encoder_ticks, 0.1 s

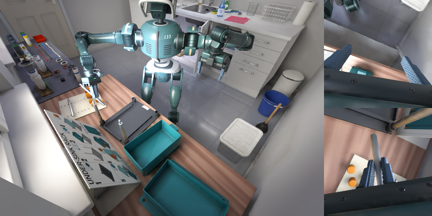R joints 91 76 -94 113 -98 63 -49, 480 -326 131, 41 16 -90, 91 -6 41, 16. L joints 120 72 -93 114 110 -109 20, 359 330 283, -1 0 -100, 43 90 0, 110. Torso joints 315. Base. Camera 1102 201 742, -69 -12 -71, -18 98 0
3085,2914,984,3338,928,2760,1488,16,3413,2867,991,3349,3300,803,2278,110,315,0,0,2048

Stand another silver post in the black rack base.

3147,2841,940,3410,862,2821,1562,0,3417,2865,991,3346,3303,801,2278,110,312,0,0,2048
